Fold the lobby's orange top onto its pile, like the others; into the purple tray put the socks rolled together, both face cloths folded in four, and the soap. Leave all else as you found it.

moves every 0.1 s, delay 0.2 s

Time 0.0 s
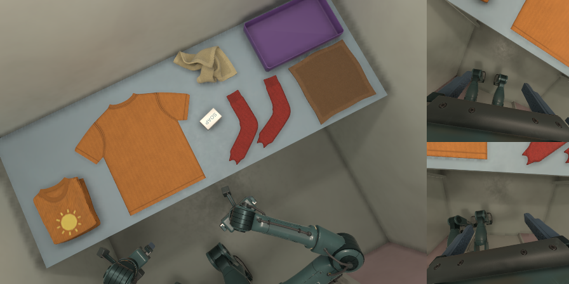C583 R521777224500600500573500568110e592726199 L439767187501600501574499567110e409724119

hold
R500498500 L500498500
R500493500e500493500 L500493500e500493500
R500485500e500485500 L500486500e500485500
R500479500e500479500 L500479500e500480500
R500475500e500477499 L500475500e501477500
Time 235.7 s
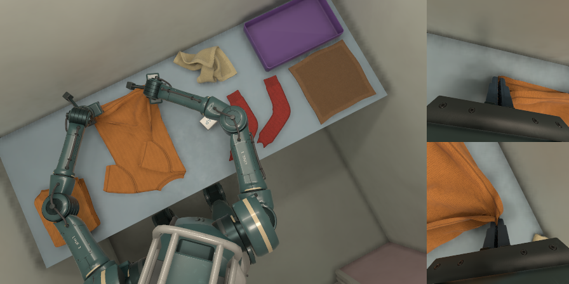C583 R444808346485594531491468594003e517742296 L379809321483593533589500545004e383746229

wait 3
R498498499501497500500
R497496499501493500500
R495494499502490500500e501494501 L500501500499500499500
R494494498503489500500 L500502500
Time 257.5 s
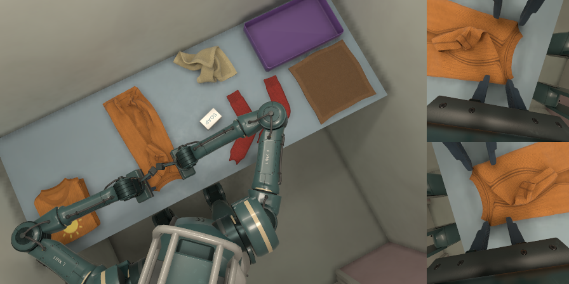C583 R468807264479597490456500590037e546735297 L440807249520597510545500411036e364742207

hold
R499503500 L501503500
R499506499 L502506501
R499510498 L502509501
R499511498e494504500 L502511500
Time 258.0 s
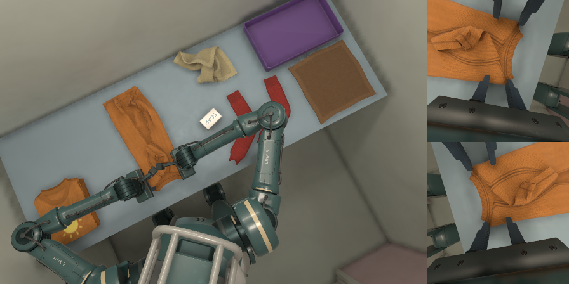C583 R468809264479597490456500590037e545735297 L441808249520597510545500411036e365743208

R498511498e495502501 L503512500
R498510498499499500500 L503510501
R499509499 L502508501
R500506499 L501506500
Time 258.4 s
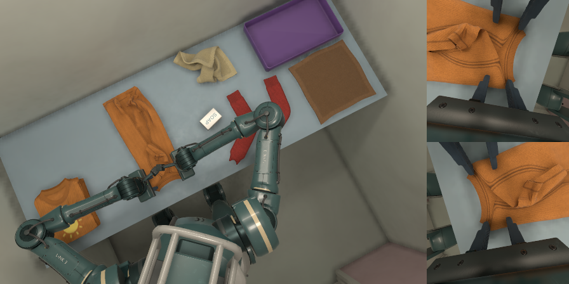C583 R467813263480597490455500589037e543737297 L442813249520597510545500411036e366746209

hold
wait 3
R500501500
L500502500
R499502500
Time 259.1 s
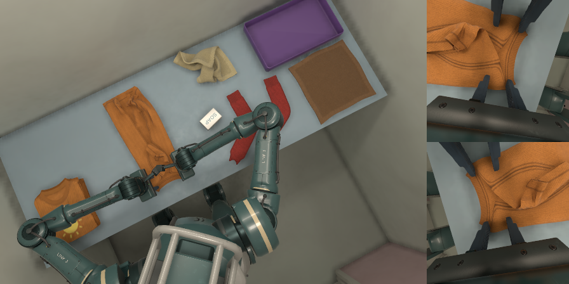C583 R467815263480597489455500589037e543738297 L442814249520597510545500411036e366746209

hold
hold
R500502500 L501503500
hold
hold
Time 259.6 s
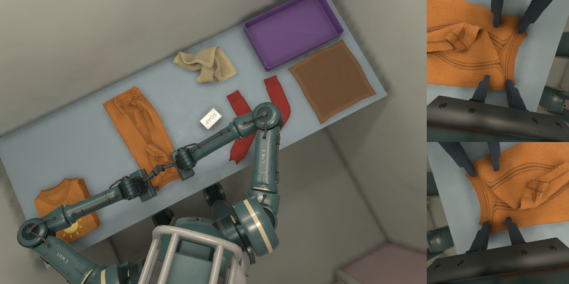C583 R467815263480597489455500589037e543738297 L442814249520597510545500411036e366746209

hold
R500502500500500499497 L500502499500500499497
hold
R500502500500500500497 L500503499499500500497
hold
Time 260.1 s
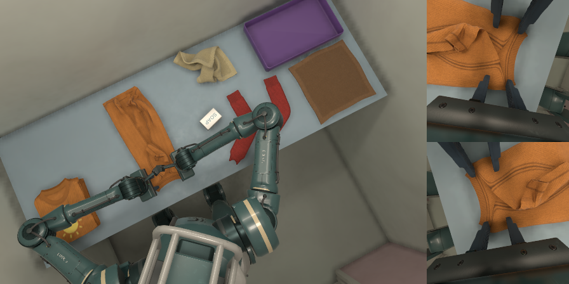C583 R467815263480597490455500589034e542738298 L442814249520597511545500411033e366746209

R500503500499500500497 L500503499499500500497
hold
R500502499500500499497 L500502499500500500497
hold
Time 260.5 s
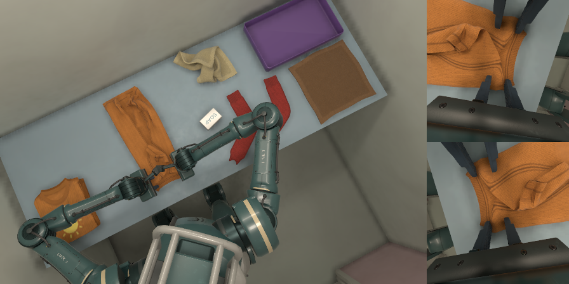C583 R467815263480597490455500589029e543738298 L442814249520597510545500411029e366746209

R500503499499500500497 L500503499499500500497
hold
R501502500499500500497 L500503499499500500497
hold
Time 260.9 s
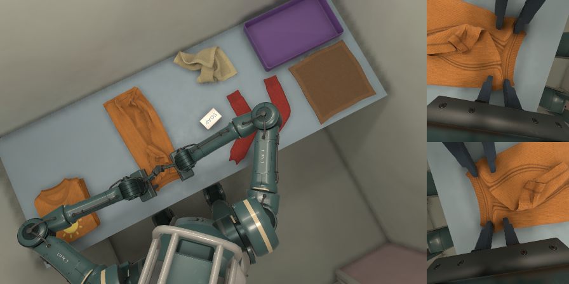C583 R467815263480597490455500589024e542739298 L442814249520597511545501411024e366746209

R501503500500500499497 L500503499499500499497
hold
R500503500500501499497 L499502499499500500497
hold
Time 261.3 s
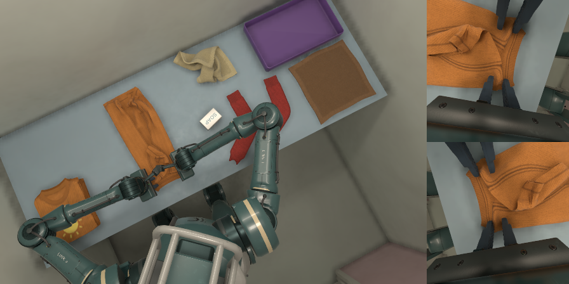C583 R467815263480597490454500589019e542738298 L442814249520597510545500411020e366747209

R501503499499500500497 L500503499500500500497
hold
R501503500500500500497 L500503499499500500497
hold
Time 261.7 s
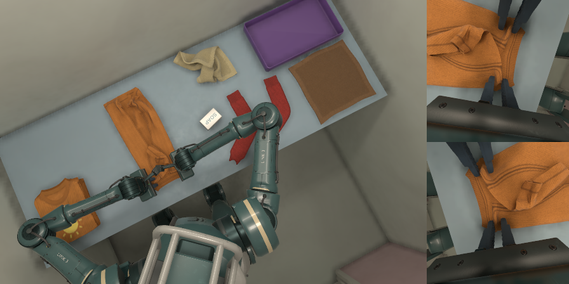C583 R467815263480597490455500589015e542739297 L442814249520597511545501411016e366747209

R501503500499500499497 L500503499499500500497
hold
R500503500500500500497 L500503499500500500497
hold
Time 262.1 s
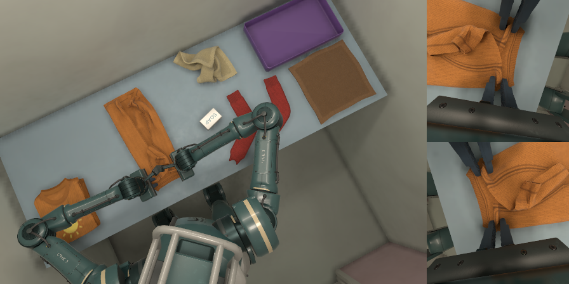C583 R467815263480597490455500589012e542739297 L442814250520597510545500411013e366746209

L500502499499500500497
L500503499
R501503500499500499497
R501503500499500499507
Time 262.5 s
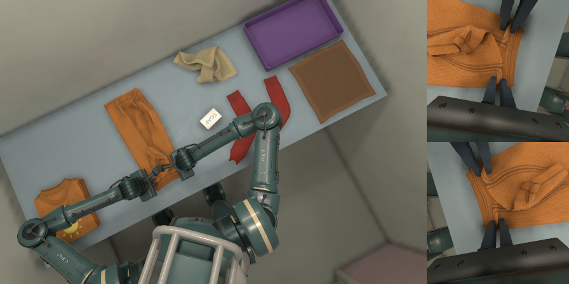C583 R467815263479597490455500589009e543739297 L442814249520597510545500411010e366747209

R501503500500500499507 L499503499500500500497
R501503500500500500507
hold
L500503499499500500500
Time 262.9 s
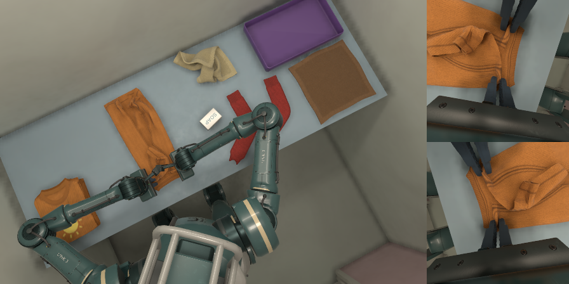C583 R467815263480597490455500589008e543739297 L442814249520597511545501411008e366747209

hold
hold
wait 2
R501503500500500499492 L499502499499500500497
hold
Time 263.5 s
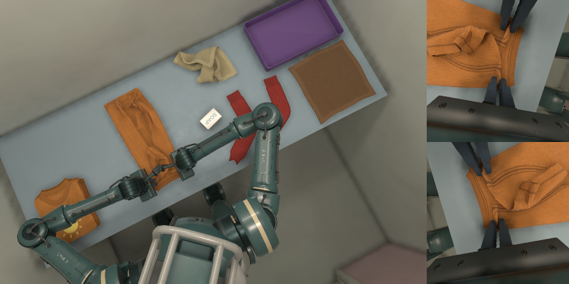C583 R467815263479597490455500589008e543739297 L442814249520597511545500411008e366747209

R500503500500500499497
L500503500
hold
L500503500500500500497
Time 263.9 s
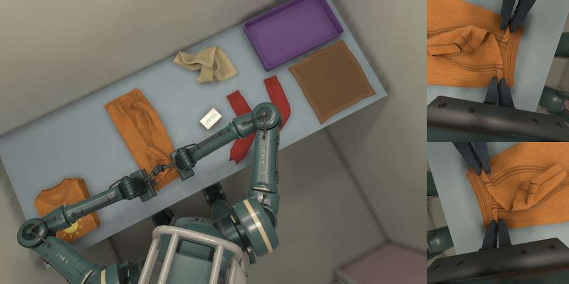C583 R467815263480597490455500589006e542739298 L442814249520597510545500411006e366746209

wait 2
R502497498 L500497497
R503491496 L501491495
R504483494 L502483493
R506478493 L503478491
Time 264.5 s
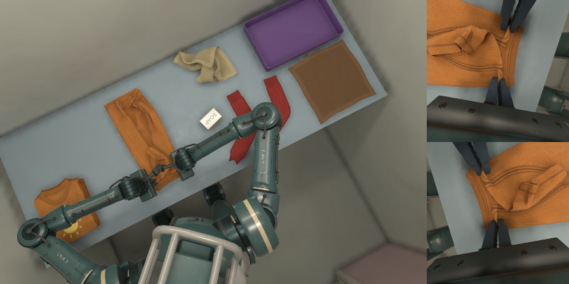C583 R467814263480597490455500589006e543738298 L442813249520597510545500411004e366746209

R506476491 L504476489
R506476490 L505477488499501500500
R506476489 L506477488
R506477489 L506477488
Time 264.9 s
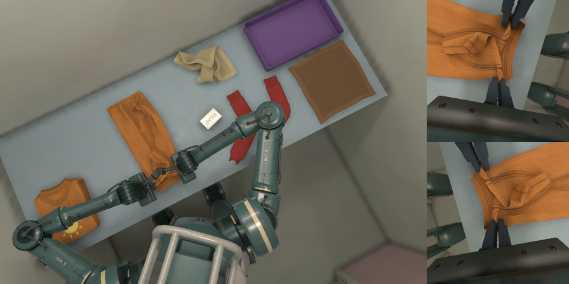C583 R469805259480597490455500589006e545733297 L444804244520597510545500411004e365741208

R505477491 L504477491
R504477494e504484499 L503477494
R501477497e501482498 L501478497
R500479499e501487498 L500480499
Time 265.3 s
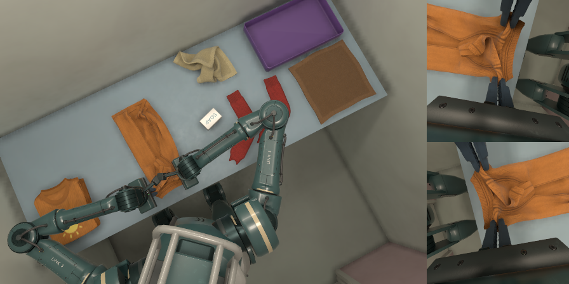C583 R472794255480597490455500589006e546727297 L446793240520597510544500410004e364736208

R499484500e501492499 L499484500
R499489500 L499488500
R499494500 L499494500
hold
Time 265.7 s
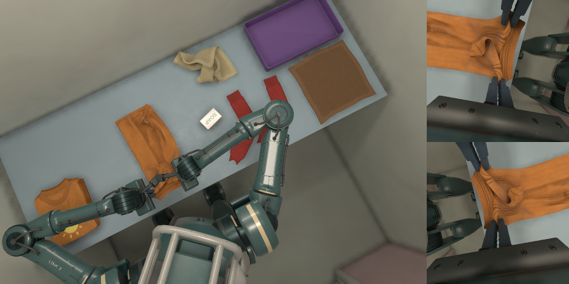C583 R471786254480597489455500589006e547722296 L446785239520597509544499410004e364732208

L500500500
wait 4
L501501499
hold
L500500500
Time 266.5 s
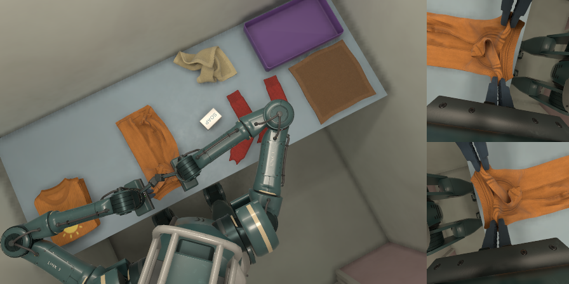C583 R471785254480597489455500589006e547722296 L446784239520597509544499410004e364731208

hold
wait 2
R497497507 L497498507
R493494514499501499500 L493495514499499500500
R489493521498501499500 L489492521498499499500
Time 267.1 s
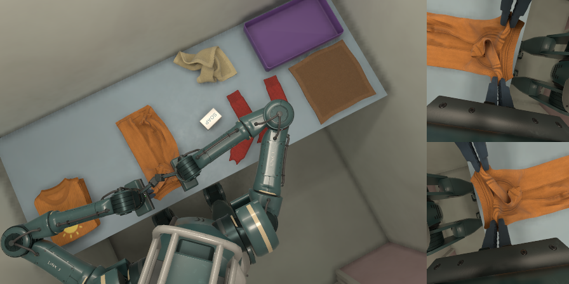C583 R471785254480597489455501589006e547722296 L446784239520597509544499410004e364731208

R486493526498500499500 L486492526498500499500
R485494528498500499500 L485494529498500499500e501496501
R485496528498500498500e492500501 L485496529498499499500
R485499529498500499500e491500501 L485499529498499499500
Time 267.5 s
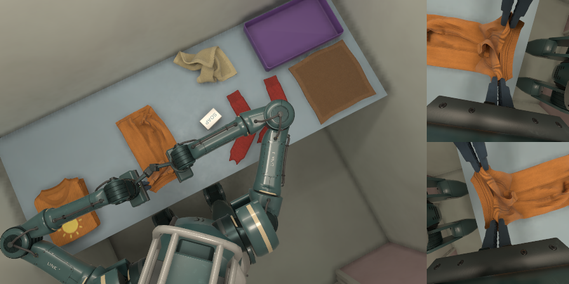C583 R466782264481597487455504589006e546722296 L441781249521597507545496411004e364730208

R484501529498500499500 L484501529498500499500
R484504529498500499500 L484504529498500499500
R484505529498500499500 L484505528498500499500
R484506527498500498500 L484506528498500499500
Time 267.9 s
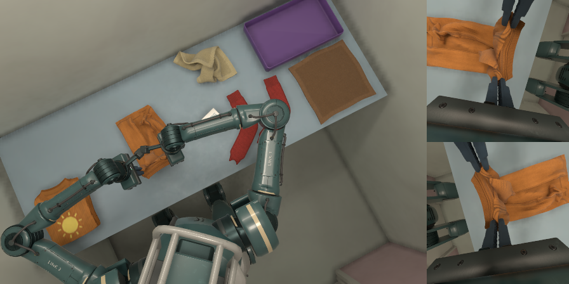C583 R460782277483597483455508589006e541724297 L434781262523597504545492411004e366731210

R484506527498500498500 L485507528498500499500
R485508527498500499500 L485508527498500499500
R485511527498501499500e483505500 L485510527498500499500
R485514526498501499500 L485513526498500499500e510505513
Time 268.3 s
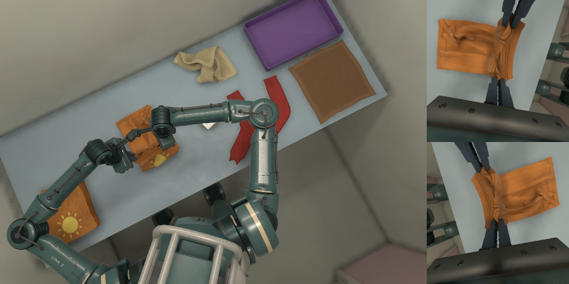C583 R453784289486597479455512589006e534727298 L427784274525597500545488411004e369734215

R485515526 L485516525498500499500e510504512
R487518524498500499500 L486518525
R488521523 L487520524499500500500
R488522521499500500500 L488521522499500500500
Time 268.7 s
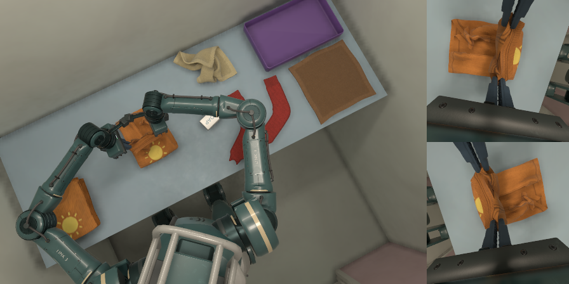C583 R447790300487596477456515589006e525731298 L421790285527596497545484412004e373737221

R489523519 L489523519
R490523516500500500500 L490523516
R492522513 L491522514
R494518510 L494517511
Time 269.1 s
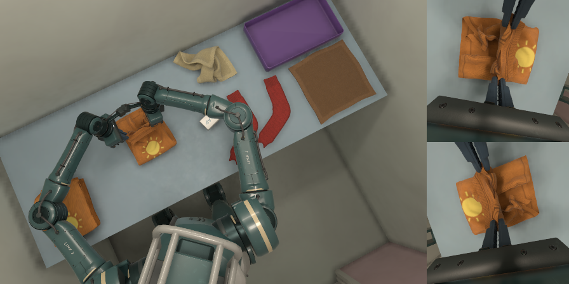C583 R442800309487596475456517588006e517737296 L416799295527596495544483412004e379742226

R496513507 L496513507
R498507503 L498507503500500500500
hold
hold
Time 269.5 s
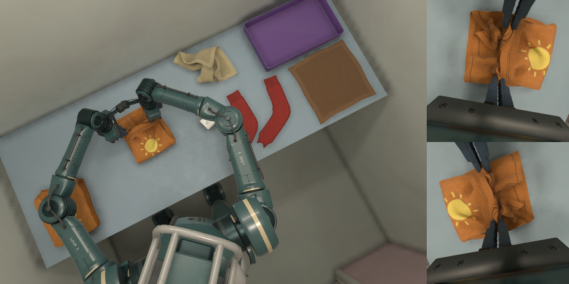C583 R440807313487596475456517588006e513741295 L413806299527596496545483412004e382745228

R500500500
hold
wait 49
R500500500501500501540 L500500500501500501540
R500499500503500502540 L501499500503500502540
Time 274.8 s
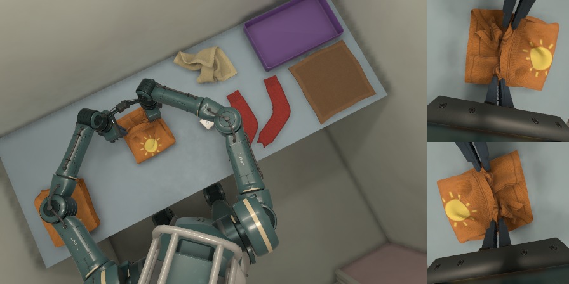C583 R440807313487596475456517588006e512741295 L413806299527596495545483412004e382745228

R500498500505500502540 L501499500505500502540
R500498499506500503540 L501499500506500503540
R500498499507500504540 L501499500507500503540e491494493
R500498499507500504540 L501498500507500503540
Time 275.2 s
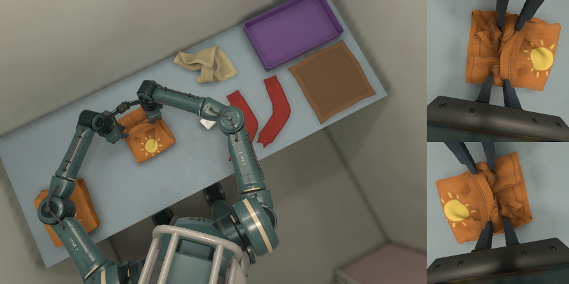C583 R440807313485597480456511589032e516740296 L414806299525597501545489411033e379744226

R500498499507500503540 L501498500507500504540
R500498499507500503540 L501498499506500503540
R500498499506500504536e510492502 L502498500506500503536
R501498499506500504500 L501498500507500503500
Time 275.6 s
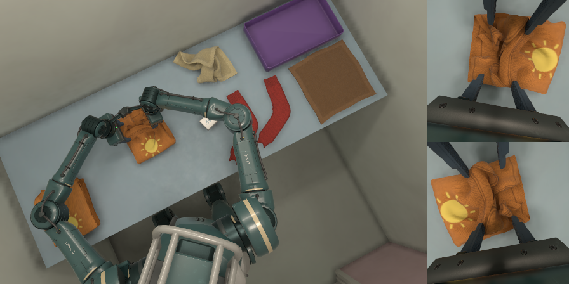C583 R440806313480598491455499590068e521738297 L414805299519598511545501411069e376742223

R500498499506500503500 L502499499506500503500
R500498499506499503500 L501499499505500503500
R500498499504499502500 L501499500504500502500
R500499499503500502500 L501498500503500501500
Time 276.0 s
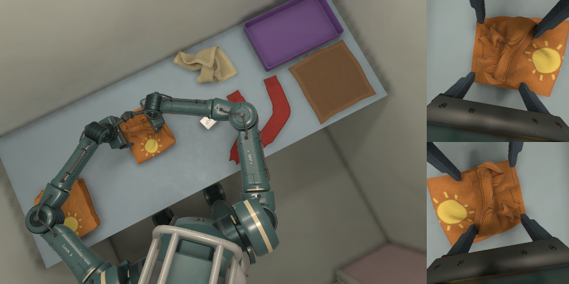C583 R440805312475597500456489589100e525735298 L415805298515597520545511411100e374741220

L500499500502500501500
hold
hold
R503500496 L503502498
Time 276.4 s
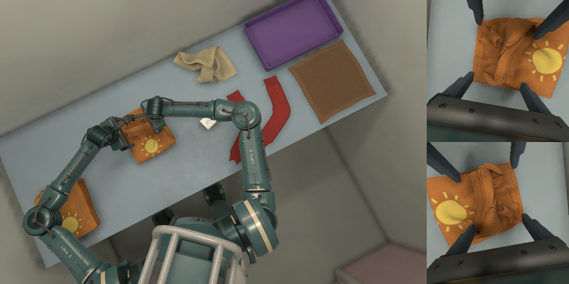C583 R440805312473596503456484588100e526735298 L415804298513596524545516412100e373741219

R506500491 L506503496
R507502490 L506506497
R505504492500500499500 L504508500500501500500
R502507497 L500507504
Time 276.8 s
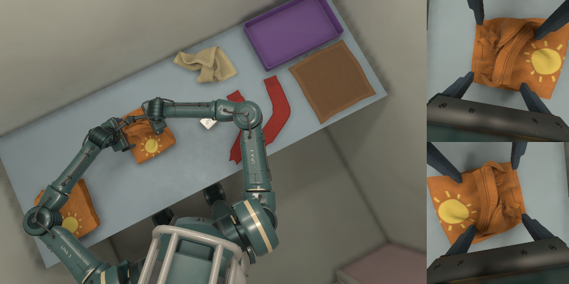C583 R441805310473596503456484588100e528735298 L417805297513596524545516412100e373742219

R499509501 L497505508
R497507505 L495502511
R496503509 L494501512
R493501512 L493500512
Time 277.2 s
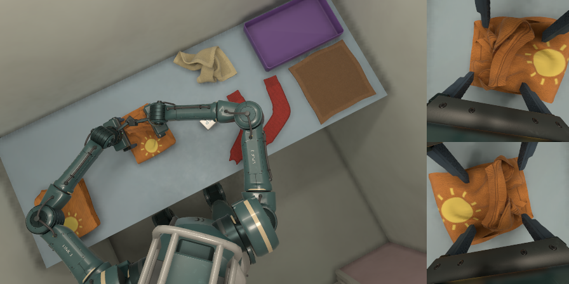C583 R442808309474596503455485588100e527736298 L416808300513596524544516412100e375743221

R492501515 L493500513
R492500516 L493500513
R492500515 L493500512
R492500514 L494500512
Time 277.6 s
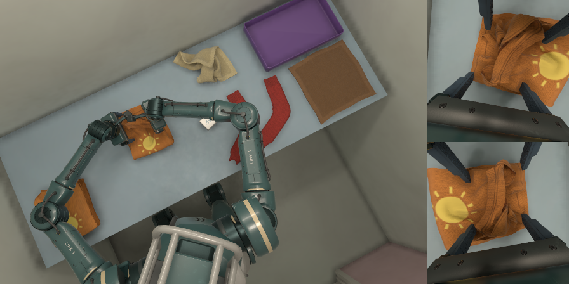C583 R439809315474596503455485588100e524738297 L413808305513596523544515412100e377744224

R492500514501500501500 L493500512501500501500
R492500513 L494501512
R493500513e489499498 L493501512502500500500
R492500513501500501500 L493501512
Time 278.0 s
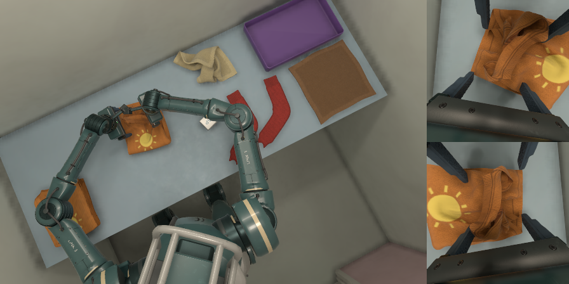C583 R436808321473596504455484588100e519739297 L410808310513596524544516412100e380744227

R492500514502500501500 L493500512501500501500
R493501513 L494500512501500501500
R493500514501501500500 L494500513502499501500
R492500513 L493500513
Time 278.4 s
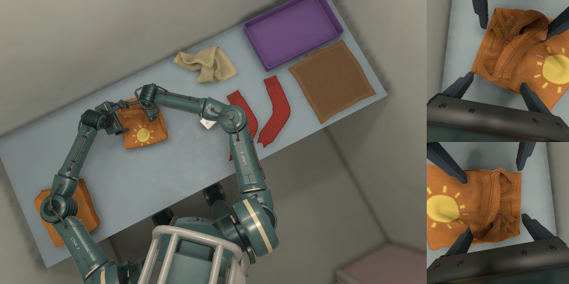C583 R433808327472596505455482588100e514740295 L408808315512596525544518412100e384745229

R492500514502500501500 L493499513501500501500
R492500514 L492499514502500501500
R492499514502500501500 L493499513502500501500
R492499513 L494499511502500501500
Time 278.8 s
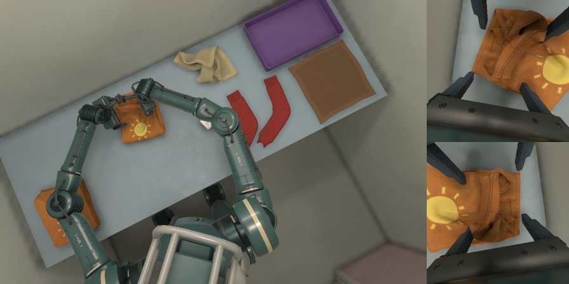C583 R430808333472596507456480588100e508741294 L405808321511596527544520412100e388746233

R493498512502500501500 L495498510
R495496510 L495495509501500501500
R496493509 L495492508501500501500
R496490507501500500500 L496489506
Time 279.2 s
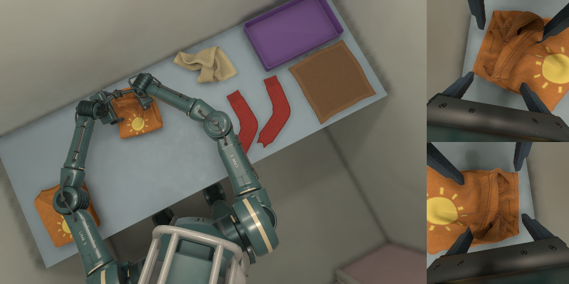C583 R426807338470595509456478587100e503742291 L402807326511595529544522413100e393745235

R497488506 L497489504501500500500
R498489504501500501500 L499490503
R499492502 L499493502
R500496502 L499496502
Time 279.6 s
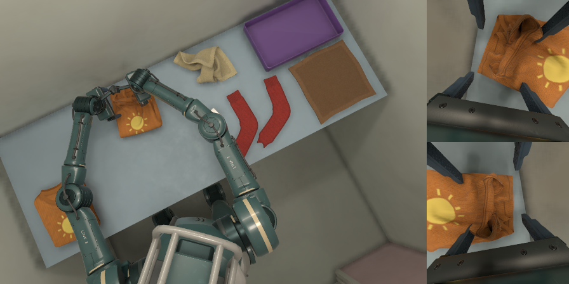C583 R425803341470595510456477587100e500741290 L401803328510595530543523413100e394743236

hold
hold
hold
hold
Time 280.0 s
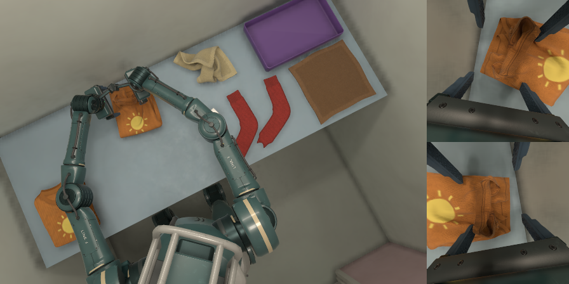C583 R425801341470595511456476587100e500740290 L400801329510595531544523413100e395743237

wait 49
R500500499
R502500496 L502501498e496497498
R505501493 L503504497501500501500
R507503489e517496508 L504506496
R508505488e519496507 L504508496
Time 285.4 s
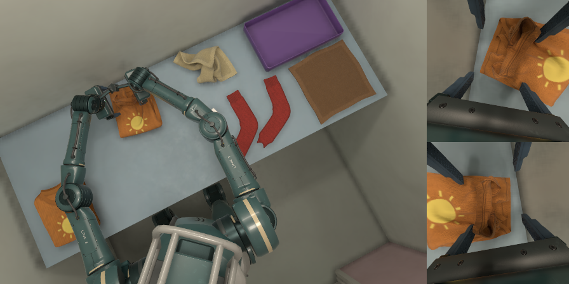C583 R425802340470595511456476587100e503740292 L401802328510595531543524413100e393742236

R506507490e513499505 L503509497
R504509493500500500500 L502510498
R502511496 L501509499
R502512498 L501508499
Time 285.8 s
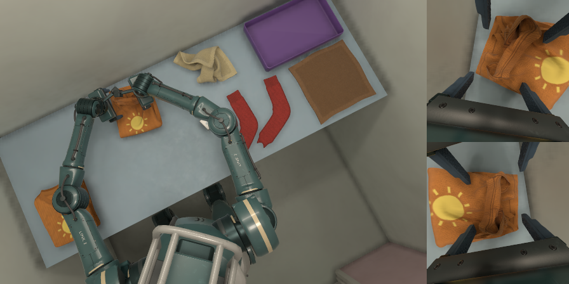C583 R428804336470595511456476587100e509739294 L402805327509594531543525413100e392744235

R501511498 L501507499
R500509499 L500506499
hold
hold
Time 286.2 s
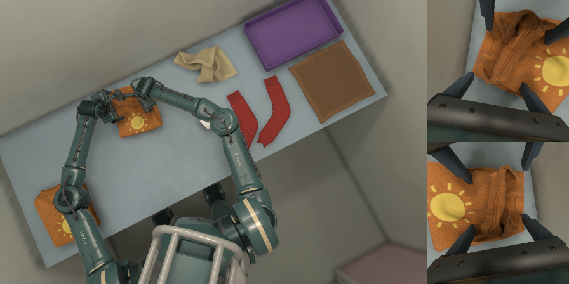C583 R429809335470595511456476587100e509742294 L403808326509594531543525413100e392746235

hold
hold
R500501500
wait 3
L500502501
hold
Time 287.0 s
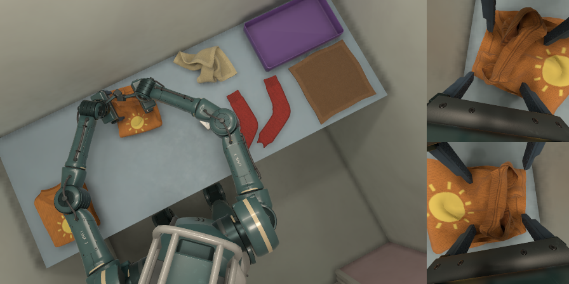C583 R429810335470595511456476587100e509742294 L403809326509595531544524413100e392746235

R499502501 L500501500
hold
R500501500
hold
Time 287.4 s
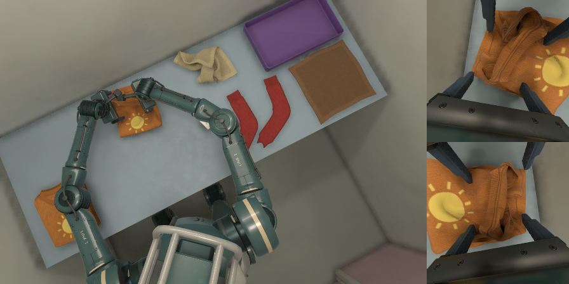C583 R429810335470595511456476587100e509742294 L403809326509595531544524413100e392746235

L500502501
hold
hold
hold
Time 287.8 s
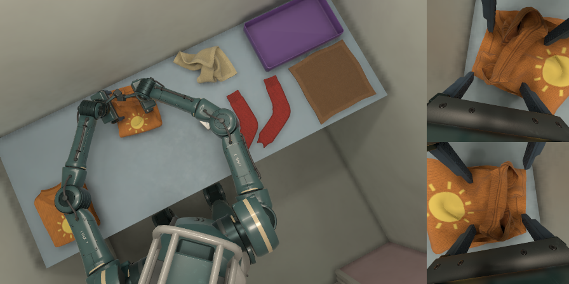C583 R429810335470595511456476587100e509742294 L403809326509595531544524413100e392746235

L500501500
R502501495 L503502495
R505502489 L507502488
R509502481 L510503480
R512503475501500500500 L513505474
R513505472 L515506470
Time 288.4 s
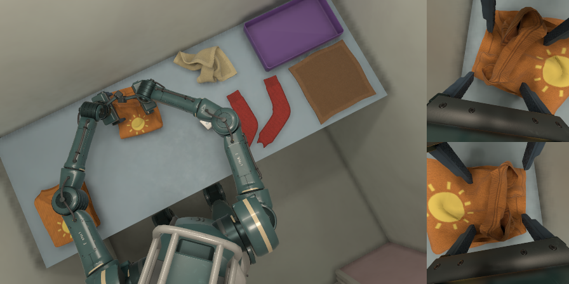C583 R430810331470595511456476587100e514741295 L405809323509594531544525413100e386746231

R514506472 L516507469
R514507472 L516508470
R514508472 L516509470
R515508472500500501500 L516510469
